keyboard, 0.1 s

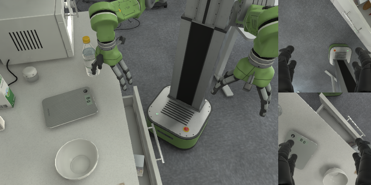R -107 617 600, 0 100 0, 83 0 -55, 126, tips 18 -74 147, 18 74 147, -18 74 147, -18 -74 147. L 305 533 429, 0 100 0, -83 0 55, 126, tips 18 74 147, 18 -74 147, -18 -74 147, -18 74 147. Camera 1721, 0 76 64, 100 0 0

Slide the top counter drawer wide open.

L> thumb 0 -1 0 index 0 1 0 middle 0 1 0 ring 0 -1 0
